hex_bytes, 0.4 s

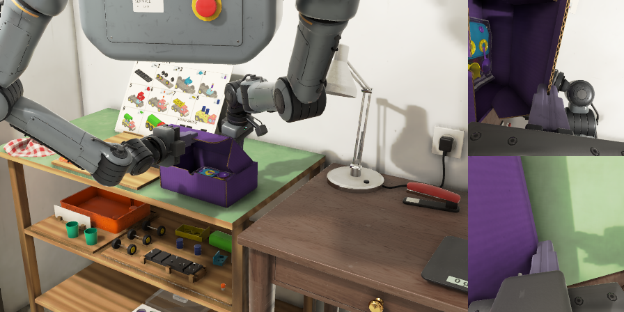R 3 639 1598, -6 97 22, 56 -16 81, 0. L -114 529 1464, 57 6 82, 3 -100 5, 2. Base. Camera 718, 0 37 93, 100 0 0

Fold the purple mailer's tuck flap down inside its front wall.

800800800800800800FFF80A71E84F3A37F57F2F7D800800800
